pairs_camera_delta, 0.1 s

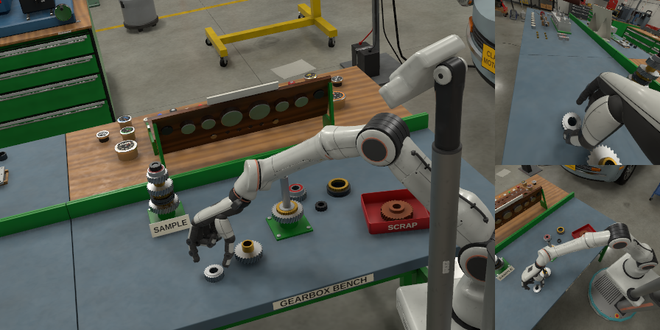R -105 269 1840, -1 97 24, -92 -10 37, 47, tips 22 19 177, 21 113 178, 9 62 106, -14 57 94, -30 55 85. Base. Camera 1249, -12 -84 -53

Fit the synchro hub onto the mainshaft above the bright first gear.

position x=+0 y=-1 z=+1 rotation rx=+0.1 ry=+0.0 rz=+0.2 grip=+1 thumb thumb_x=+0 thumb_y=-1 thumb_z=+0 index index_x=+0 index_y=+0 index_z=+0 middle middle_x=+0 middle_y=+0 middle_z=+0 ring ring_x=+0 ring_y=+1 ring_z=+0 little little_x=+0 little_y=+0 little_z=+0 | base forward=+0 left=+0 turn_left=+0.0
